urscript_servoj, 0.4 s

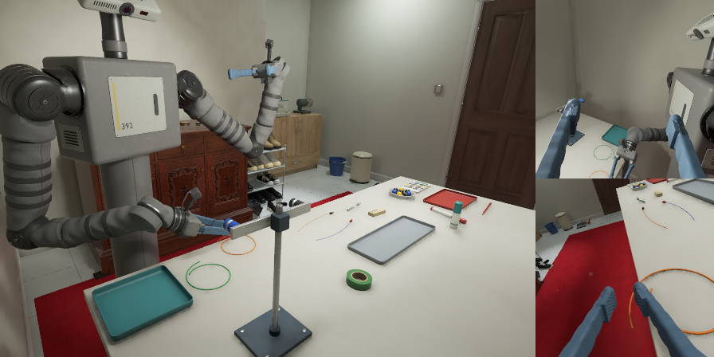R joints -16 8 -28 124 -154 70 -64, 323 91 28, 28 85 -44, 93 -35 -9, 26. L joints 25 38 44 125 -83 121 -59, 286 294 500, 11 -99 -7, -99 -10 -10, 124. Camera 879 -602 481, -47 83 -31, 86 50 2
servoj([-0.2853, 0.1425, -0.4819, 2.1617, -2.6909, 1.2147, -1.1093]) # right
rq_move(201) # right
servoj([0.4396, 0.6703, 0.7629, 2.1780, -1.4481, 2.1110, -1.0342]) # left
rq_move(0) # left

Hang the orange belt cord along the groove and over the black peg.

servoj([-0.3463, 0.1346, -0.4769, 2.1883, -2.7130, 1.1737, -1.0950]) # right
